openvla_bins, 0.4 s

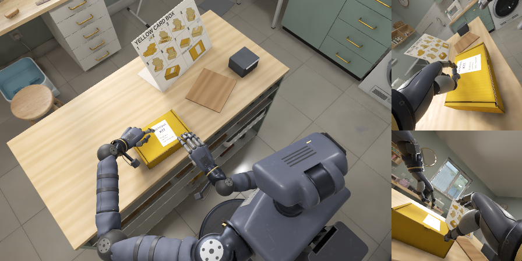R -40 70 1077, -52 -36 78, -35 -74 -58, 94, tips 15 -7 124, 21 101 126, 4 101 125, -12 101 122, -27 100 104. L -228 49 1153, 13 25 96, -49 86 -16, 0, tips 32 -78 95, 29 -110 121, 5 -40 64, -10 -38 59, -22 -37 55. Base. Camera 2025, -1 -44 -90

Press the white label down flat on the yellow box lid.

128 128 128 128 128 128 248 128 128 128 128 128 128 128 128 128 128 128 128 128 128 128 143 116 162 127 131 132 0 128 128 128 128 128 128 128 128 128 128 128 128 128 128 128 128 128 128
